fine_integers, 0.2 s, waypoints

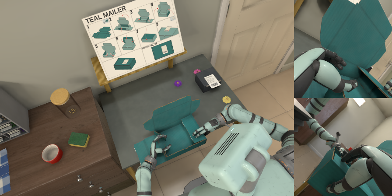R 386 -77 815, -2 57 -82, -2 82 58, 63, tips 13 4 106, 17 75 105, 3 85 106. L 422 101 823, 5 -100 -8, -99 -4 -13, 39, tips 17 -14 104, 18 -67 105, 4 -66 105. Base. Camera 41 224 1876, 54 -10 -84, -35 -93 -12
38643,-7722,81516,421,-29830,-9439,6324,1293,408,10554,1730,7457,10543,348,8528,10563,42240,10125,82349,12386,-13430,13064,3948,1735,-1444,10426,1750,-6699,10529,441,-6605,10460,0,0,0

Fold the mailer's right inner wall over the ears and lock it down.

38667,-7689,81423,428,-29839,-9390,5810,1292,587,10557,1734,7073,10546,349,8285,10563,42275,10165,82068,12365,-13406,13110,4203,1273,-1265,10410,1743,-6648,10532,338,-6718,10470,-4,-4,-3
